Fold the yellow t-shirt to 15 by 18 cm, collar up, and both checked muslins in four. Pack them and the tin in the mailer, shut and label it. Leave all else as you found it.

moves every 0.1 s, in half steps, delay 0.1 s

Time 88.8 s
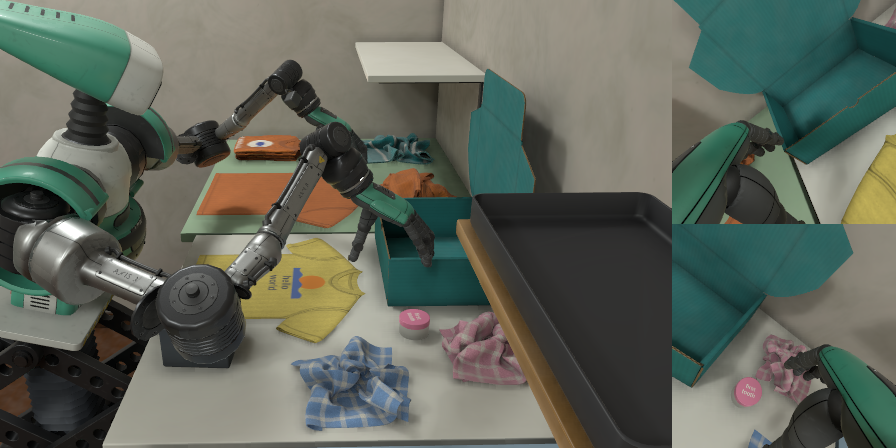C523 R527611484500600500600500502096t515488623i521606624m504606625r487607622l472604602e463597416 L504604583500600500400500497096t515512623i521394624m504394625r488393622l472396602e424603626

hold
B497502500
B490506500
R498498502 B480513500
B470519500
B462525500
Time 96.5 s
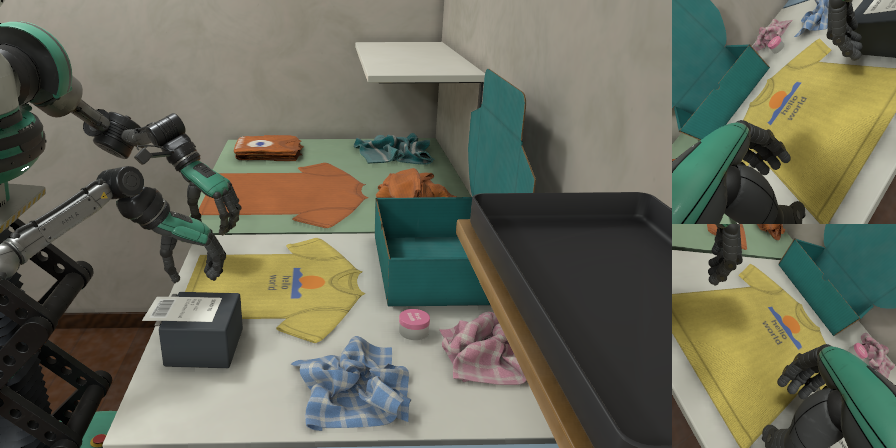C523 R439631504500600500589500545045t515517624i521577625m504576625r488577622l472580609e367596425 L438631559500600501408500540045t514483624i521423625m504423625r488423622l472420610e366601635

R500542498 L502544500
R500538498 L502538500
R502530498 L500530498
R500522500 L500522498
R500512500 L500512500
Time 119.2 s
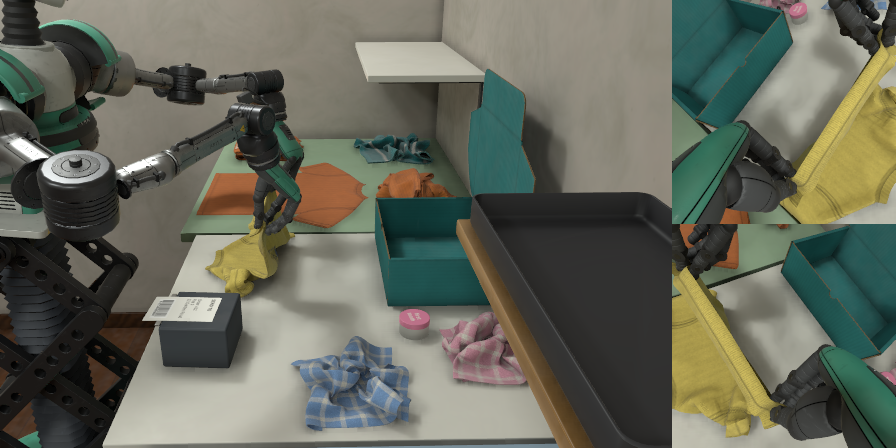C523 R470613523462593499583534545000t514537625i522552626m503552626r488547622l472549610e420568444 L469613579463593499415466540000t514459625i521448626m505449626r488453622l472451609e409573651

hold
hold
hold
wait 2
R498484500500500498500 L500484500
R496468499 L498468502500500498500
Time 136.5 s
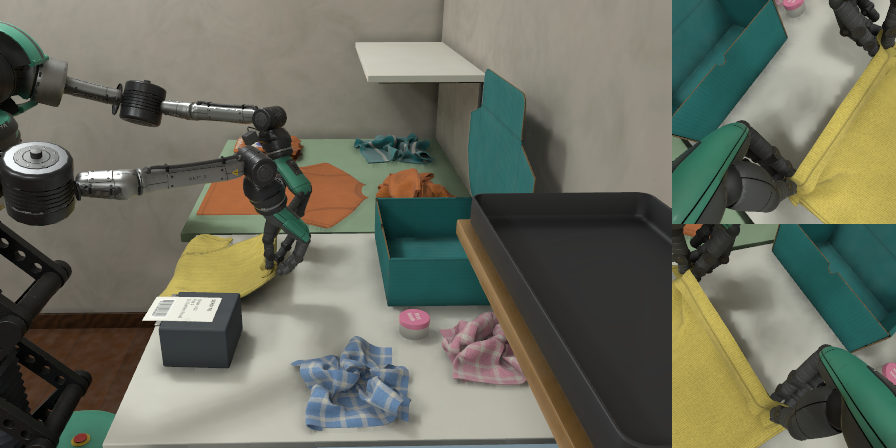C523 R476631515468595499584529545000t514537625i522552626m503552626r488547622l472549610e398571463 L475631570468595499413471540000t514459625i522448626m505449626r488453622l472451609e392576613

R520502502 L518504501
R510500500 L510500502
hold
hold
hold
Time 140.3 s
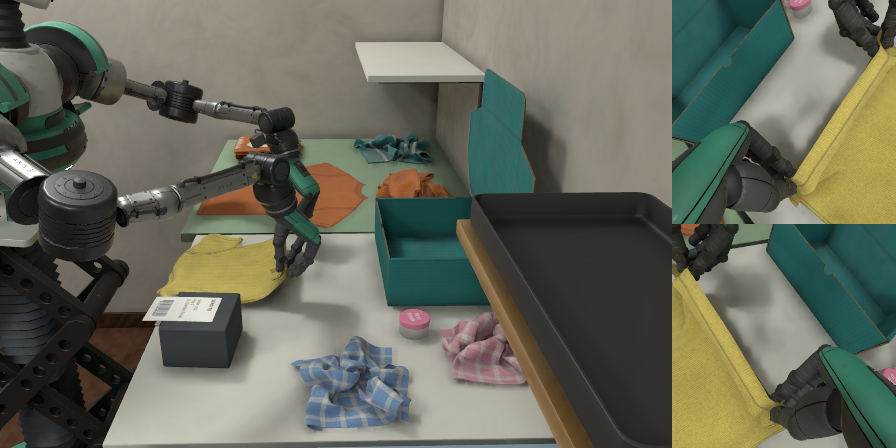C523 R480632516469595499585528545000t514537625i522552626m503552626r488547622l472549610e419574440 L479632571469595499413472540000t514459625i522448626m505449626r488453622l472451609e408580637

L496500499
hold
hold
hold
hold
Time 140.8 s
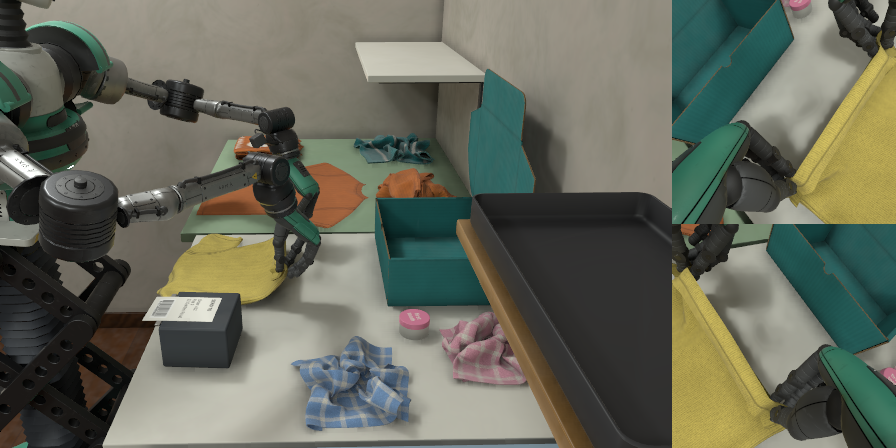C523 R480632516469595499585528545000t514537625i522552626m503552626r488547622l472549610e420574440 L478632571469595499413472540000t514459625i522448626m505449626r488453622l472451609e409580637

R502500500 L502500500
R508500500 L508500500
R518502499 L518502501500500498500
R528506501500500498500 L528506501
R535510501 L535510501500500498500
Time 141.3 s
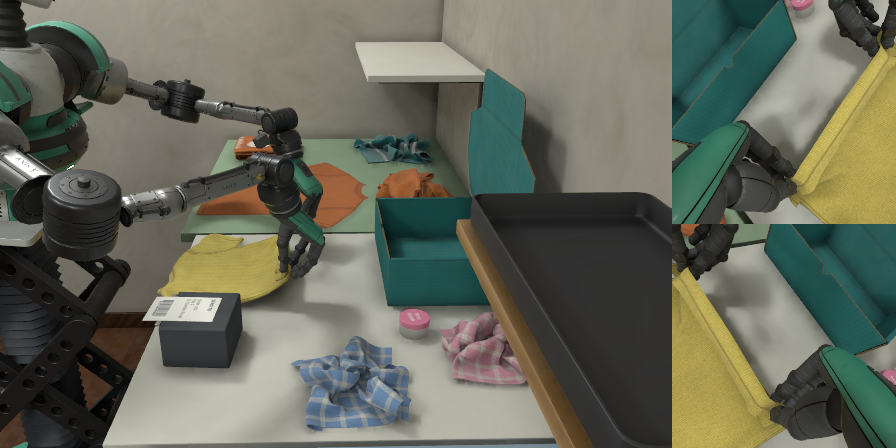C523 R483633516469595499585528545000t514537625i522552626m503552626r488547622l472549610e421574441 L481633571470595499412473540000t514459625i522448626m505449626r488453622l472451609e409580636

R538512501501500496500 L538514501501500496500
R538512501 L538514501
R536514501499500496500 L536516503501500496500
R535516501499500496500 L534516502
R535520501499502494500 L535520501501500494500
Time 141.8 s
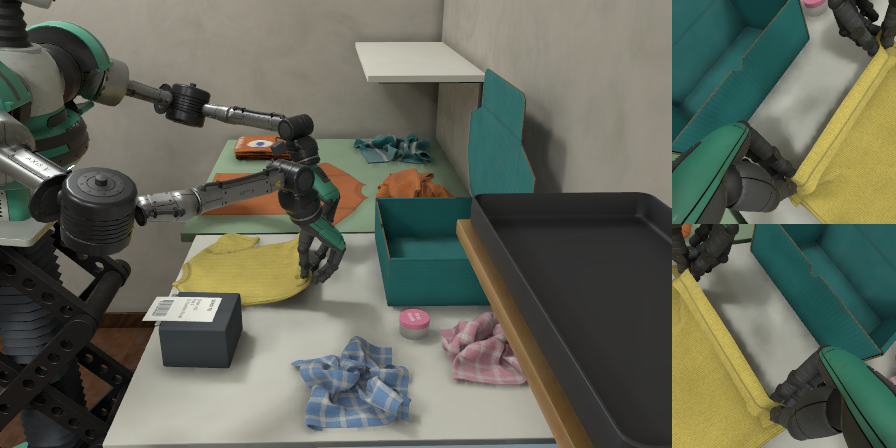C523 R493636516472596499585526546000t514537625i522552626m503552626r488547622l472549610e424576447 L491636571472596499412474540000t514459625i522448626m505449626r488453622l472451609e414581630

R532520502500502492500 L533520500500498492500
R529520499500500492500 L528522501500498490500
R524520501502500492500 L524520503500500492500
R518518499501500494500 L516516501501500494500
R512512500501500494500 L512512500501500496500
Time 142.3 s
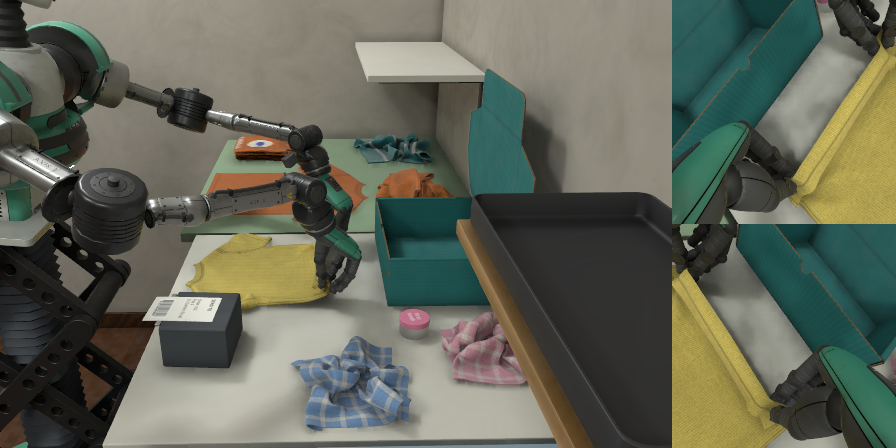C523 R500641516477597499587521545000t514537625i522552626m503552626r488547622l472549610e425578452 L498642572477597499410479539000t514459625i522448626m505449626r488453622l472451609e416583626

hold
hold
R500500500
L500500500
hold
Rt506541478m502487493 Lt506461478
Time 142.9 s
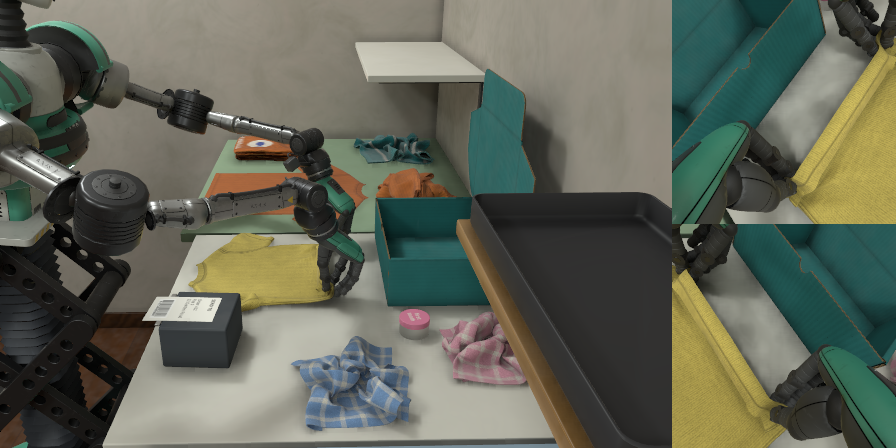C523 R502643516479598500587519545000t514537625i522552626m503552626r488547622l472549610e425578453 L500643572479598499410481539000t514459625i522448626m505449626r488453622l472451609e416583625

R500500500498500498500t504528487i498485493m501495496r499506501l499506501 L502500500501500496500t504474487i498514494m500503497r499493501l498494502
R502500498499500494500t502503497i499507500m501512500r499516501l498515501 L504500501499500494500t502500497i500494499m499488499r499484501l498483502
R506500499500500492500t501484500i499519500m501520500r499524500l499522500 L504500501500500492500t501520500i500481500m499479501r499476500l500476501
R508500500500500490500t500479500i499520500m501518500r500519500l501522499 L506500501500500488500t501525501i500480500m500482500r500482500
R507500503502500488500t500479500i499519498m501514499r501509499l502514499 L508500500500500488500t500524501i500481499m500486500r501491499l502490499
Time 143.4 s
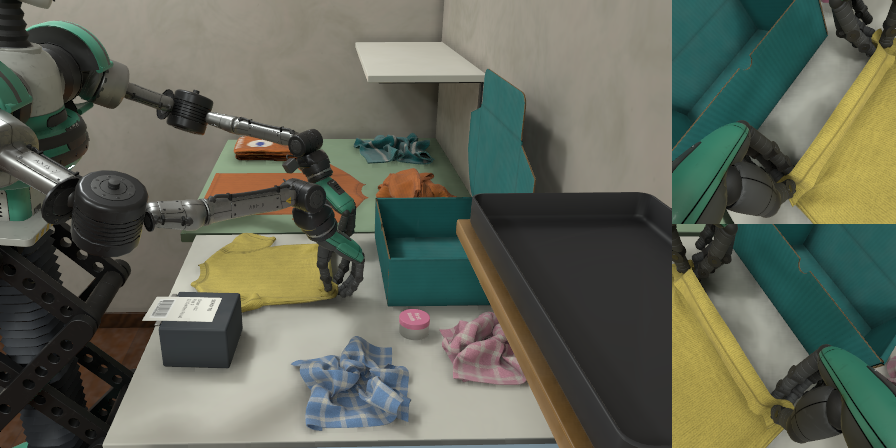C523 R503644516483598499588516545007t515538623i521558626m504561626r486561623l470562611e425579452 L501644572482598499409484539005t515461623i521442626m504439625r487439623l470436611e416584625

R506502501500500488500t500491500i500509499m500506499r501506499l502507499 L508502500500500488500t500510500i500492499r501494499l501494499
R506502501500500488500t500498500i500503500 L506502499500500488500t500501500i500498499m500497500l501496499
R508502502500500488500 L506502501500500488500r500496500
R508502500500500488500t500501500i500499500e498498491 L508500502500500488500
R506502499500500490500 L506502499500500490500
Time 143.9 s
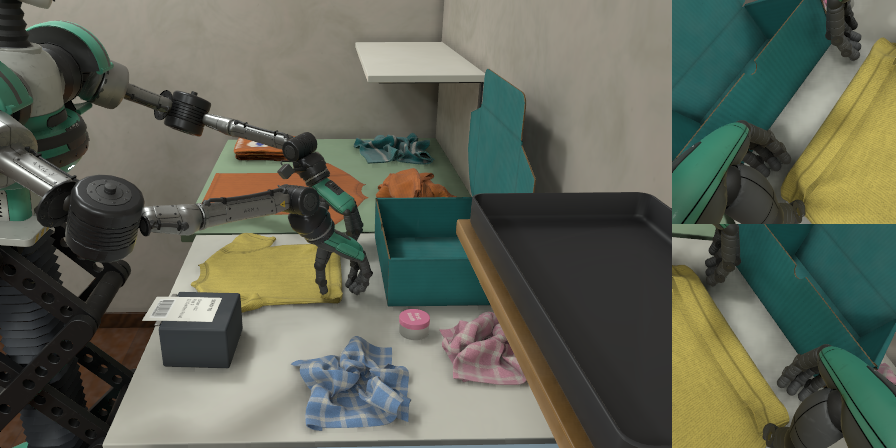C523 R505644516493600500589506545041t515519624i521575626m504575625r487574622l473577609e424580451 L503644572493600500408494539041t515482625i521425625m504425625r487426622l472423609e414585627

R504502499502500492500 L504502499500500492500
R504500501501500494500 L504500501501500494500
hold
L500500500
hold
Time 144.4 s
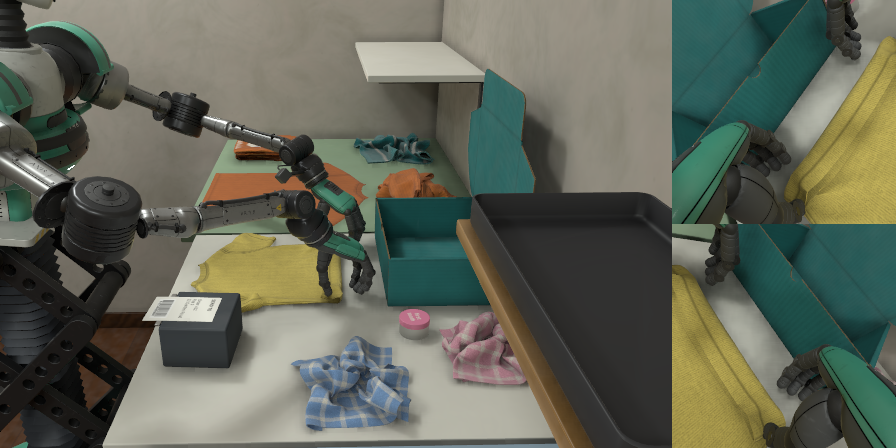C523 R507644516500600500589500545040t515519624i521575625m504575625r487575622l473577609e423580450 L505644572500600500408500539041t515481625i521425625m504425625r487425622l473423609e413586628

hold
hold
R498490500501502496500t500505500i500495500m500495500r500495500l500495500 L500490502499496496500t500494500i500504500m500505500r500505500l500505500e498492508
R498480500502506492500 L498478502500494492500
R498470502500512488500m500495500r500495500l500495500 L497468504500490488500t500494500i500504500m500505500r500505500l500505500
R493468503501516482500t500504500i500496500m500496500r500497500l500497500 L494468501499486484500i500504500m500504500r500503500l500503500
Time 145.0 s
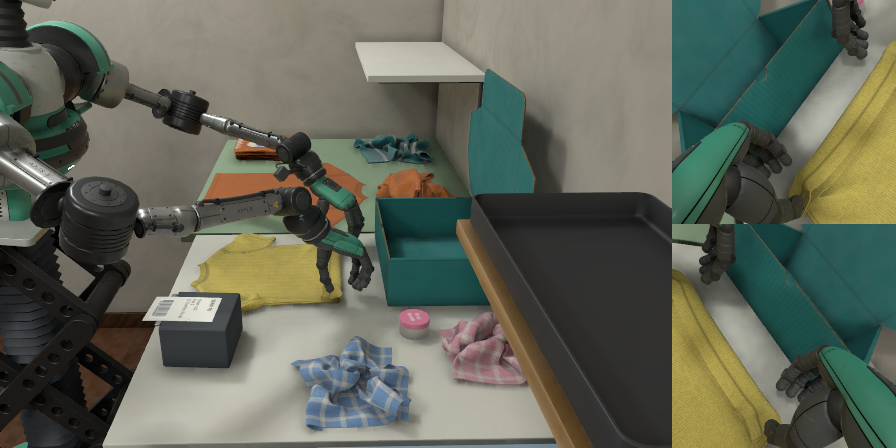C523 R507642516503600500590498544034t515522624i521571625m504571625r487571622l473573609e423579448 L505642572503600500407503537034t515477625i521428625m504429625r487429622l473427609e412585629

R483480503502516478500t500507498i500496499m500498499 L484482501498484477500t500496499i500501500m500501500r500505500l500505500
R469496500503514476500t500501500i500499500m500498500 L468496498499486475500t501489497i500505499m500503499r500505500l500505500
R459506500503510476500t500504499i500498500 L458504496498488477500t500499500i499500500m500501500r500500499l500501500
R455508500504510480500t501511498i500494499m500497500 L456506496498490479500t500495499i500503500m500502500r500498500l500498500
R453510499503510482500t500501500i500499500m500499500 L454510497498490481500t499506502i500500501m500500501
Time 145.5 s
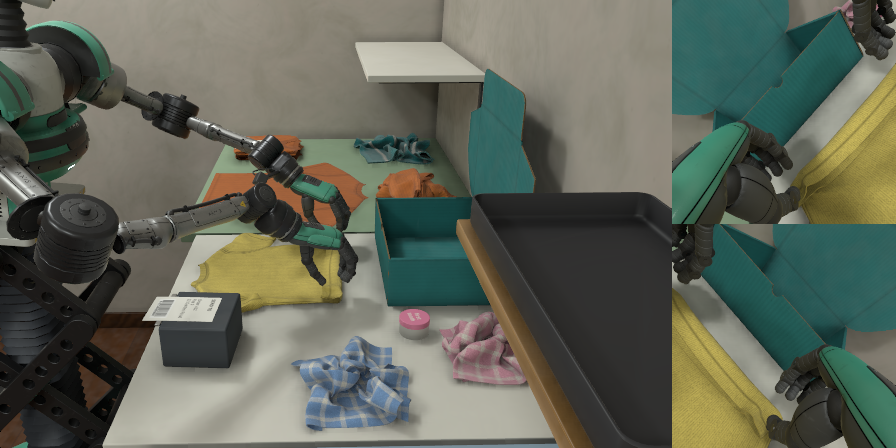C523 R501639517523597501592477531024t515528623i521567625m504567625r487568622l472570609e417583442 L499639572523597501406522525021t516469624i521433625m504433625r487434621l472432609e404588635

R455510500503508482500t499496501i500502500m500501500 L454512497497492483500
R457516500501508482500t499492502i500504501 L456516498499492484500t500505501
R461520501501506482500 L462520497499492484500t500502500
R467526500501504486500e477520494 L470526498499496485500
R478528500502502492500 L478528500500500490500e479512502
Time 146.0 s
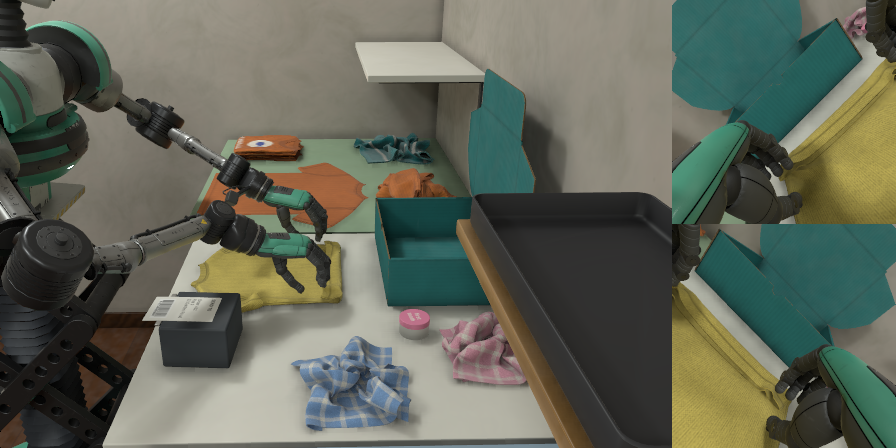C523 R491642517537593501590463525026t515527624i521567625m504567625r487568622l472570609e408591438 L489642571537593501409536518026t515474625i521433626m504433626r487432622l472430609e393595639

R488526500501500496500 L486526499501500494500
R494520499499500496500 L492520500
R496516499 L496516501500500500500
Lt501506501
Rt501493502 Lt501508502
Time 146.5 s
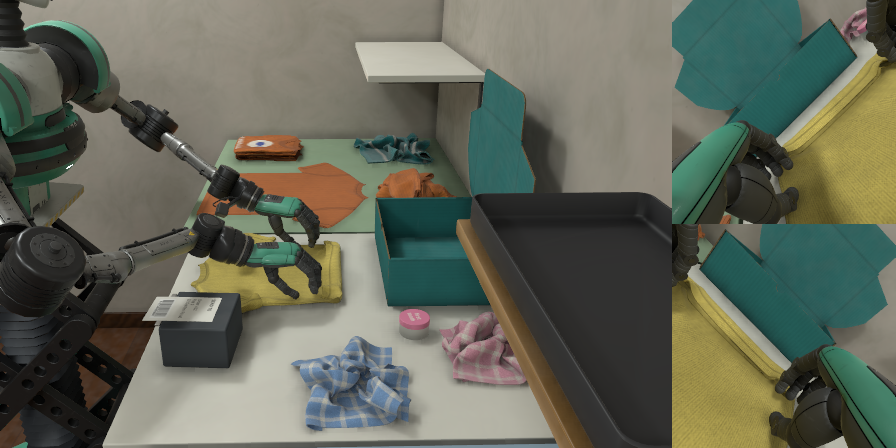C523 R487646517543590501588458524021t514532623i521567625m504568625r487568622l472570609e405594437 L485646571543590501411542518020t514468623i521433626m504433626r487432622l472430609e389597639

R502512498t502492502 Lt502509502
R504512499t502491502 L504512501t502510502
R511512498t503489502 L510512500t502511502
R518512499t503488502 L518512501t502512503
R529514499t503488502 L528514501t503512503
R535516501t502488502 L536516503t502512502
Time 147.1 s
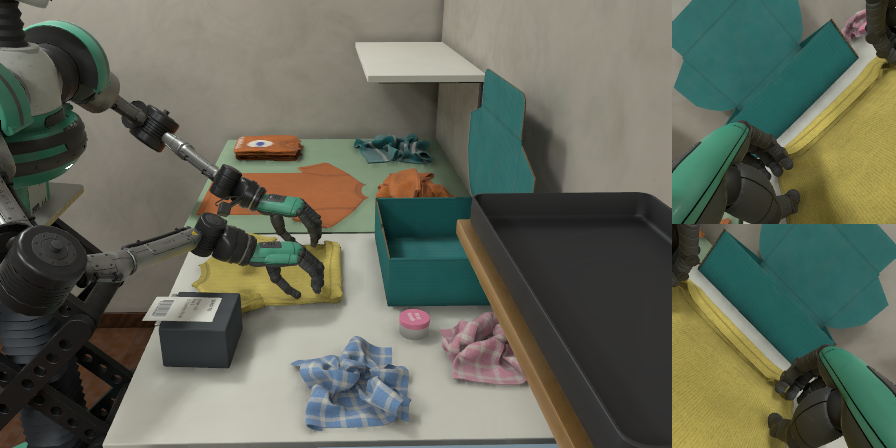C523 R489646517543590501588458524023t515529623i521567625m504568625r487568622l472570609e406593438 L487645571543590501411542518023t515471624i521433626m504433626r487432622l472430609e390597639

R539518499 L538520503
R541518500t501489502 L540520504
R541518498t501488502 L540520506t502511502
R539520497 L540520504t501511502
R539520499t500488502 L540522504
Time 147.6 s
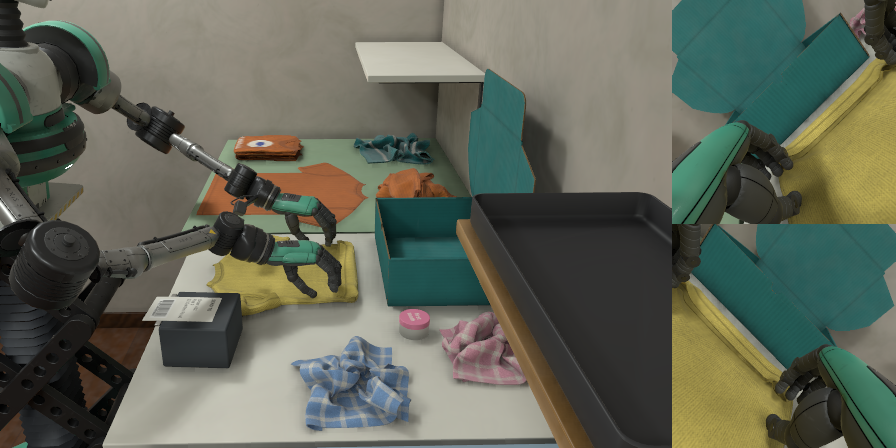C523 R497645518543591501588458524025t516527624i521567625m504568625r487568622l472570609e409593442 L495645571542591501411541518025t516473624i521433626m504433626r487432622l472430609e394597635

R539520499e515498517 L540522504
R541520498e517496518 L540522506
R541522498t499489502 L540524506
R541522498 L540524504
R539522497 L540524504e520500479
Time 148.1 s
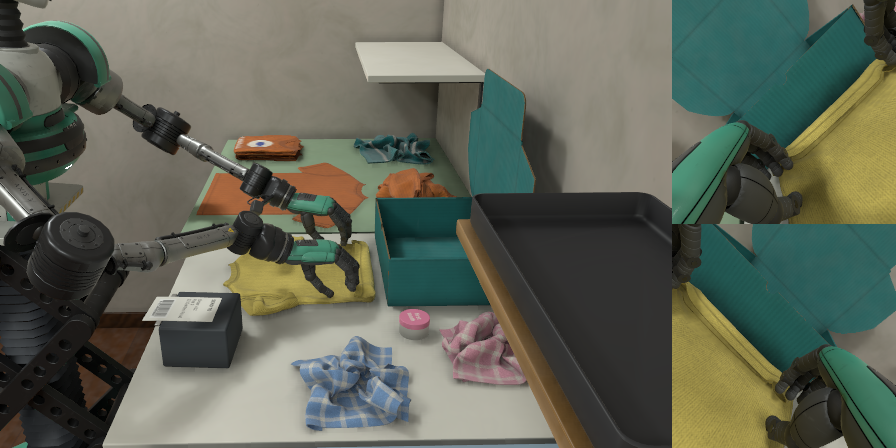C523 R506645518542591501588459524026t516526624i521567625m504568625r487568622l472570609e413592445 L504645571542591501411541518026t516474624i521433626m504433626r487432622l472430609e399597632

R541524498500500500500 L542524504e520498479
R541522498 L540524506t500511502e518500481
R529514497499500506500 L529514506501500504500
R517502495498500510500 L518502503500500508500
R509490498500500510500 L509492504500500510500t500510501
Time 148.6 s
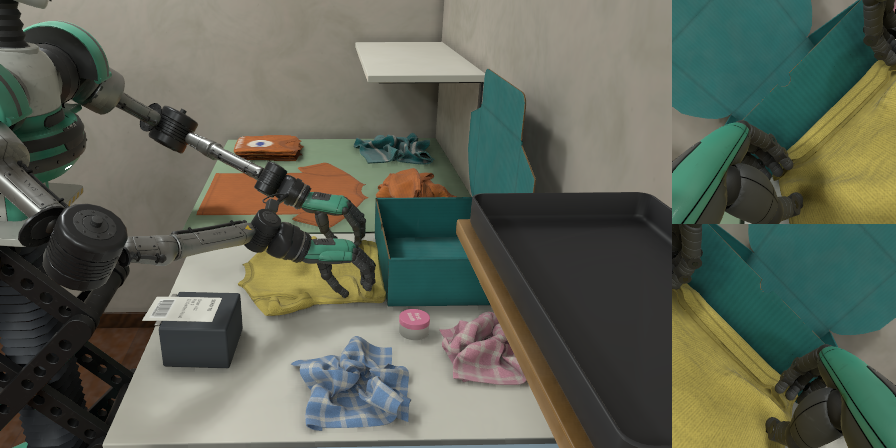C523 R513645518541591502588460524028t515525625i521567625m504568625r487568622l472570609e417590450 L511645571541591501410540518027t516475625i521433626m504433626r487432622l472430609e405595628

R502478498501500506500t499493501 L502482502500500508500t498507500
R496472499499500504500t499497500 L496472501501500504500t498504500
R494470499499500504500t500506499 L494468499499500504500t499495499
R494476499t500509498 L494476501t500491499
R498484500500500502500 L496484501500500502500
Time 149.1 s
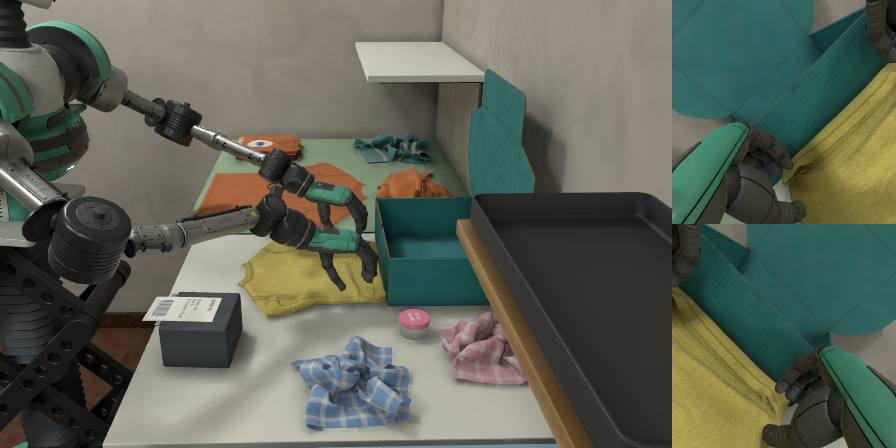C523 R513639518535594501591466524033t515520626i521567625m504568625r487568622l472570609e419587448 L511639572535594501408534518033t515481625i521433626m504433626r487432622l472430609e407592630

Rt500505499 L498494500t500495499
R500496500
hold
hold
R487500504500498502500 L489498496502502502500
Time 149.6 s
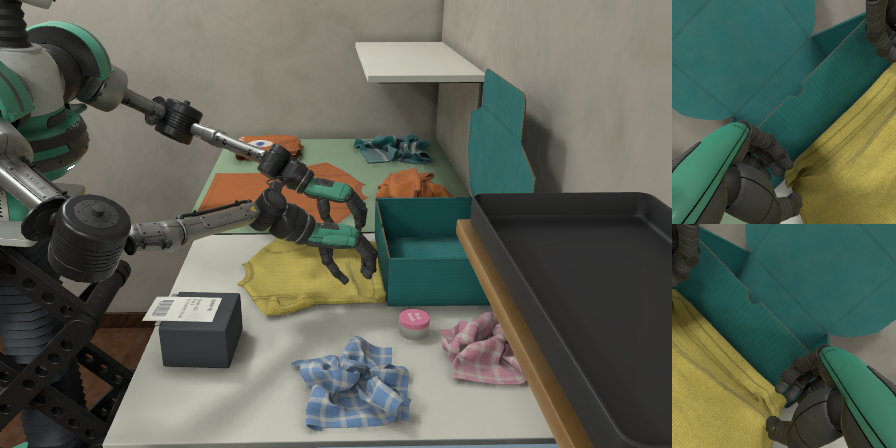C523 R513638518534594501591466524026t515526624i521567625m504568625r487568622l472570609e419586447 L511638572534594501408534518026t515474624i521433626m504433626r487432622l472430609e407591631

R474498507498494502500e498492489 L475498491502504502500
R461496511497492504500 L462496487504508503500
R453494513497490504500 L452496485504510503500
R446496514497488504500 L448496482504512503500
R447498512495488503500 L448496484503512505500e485490524
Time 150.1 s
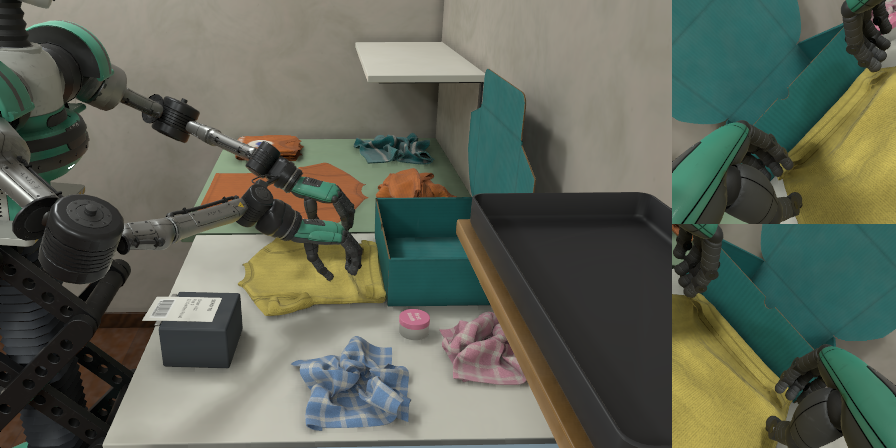C523 R504637520532595501590469530026t515526624i521567625m504568625r487568622l472570609e418584444 L502637569533595501408531524026t515474624i521433626m504433626r487432622l472430609e404590634

R447498512495488503500 L446496484503512505500e487488524
R445500510495488505500 L447498488503512505500
R444500507497488506500 L447500488503512505500
R446500506497488506500 L447498490505512505500
R446502504495488503500e490488480 L445502491505512505500
